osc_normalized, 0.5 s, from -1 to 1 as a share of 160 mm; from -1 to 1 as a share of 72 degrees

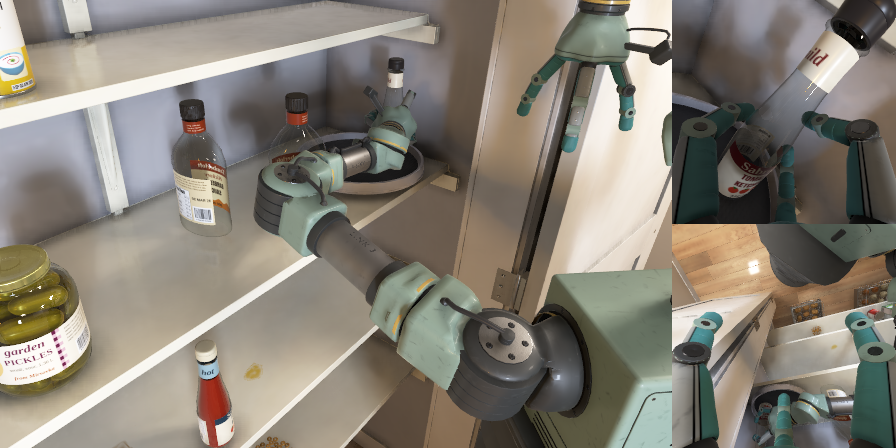R 313 32 262, 0 0 -100, 0 100 0, 142, tips 0 -82 147, 71 41 147, -71 41 147. L 757 176 127, 94 -33 -3, -10 -39 92, 56, tips 0 31 145, 41 -22 147, -28 -12 145. Camera -354 451 509, 85 -10 -51, -11 -99 2

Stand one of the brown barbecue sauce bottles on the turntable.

[-0.003, 0.000, 0.001, 0.000, 0.000, 0.000, -1.00, 0.000, 0.000, 0.000, 0.000, 0.000, 0.000, 0.000, 0.000, 0.000, -0.012, -0.009, -0.003, 0.000, 0.000, 0.000, -0.60, 0.000, 0.205, 0.015, 0.144, -0.094, 0.001, -0.171, -0.124, 0.015]
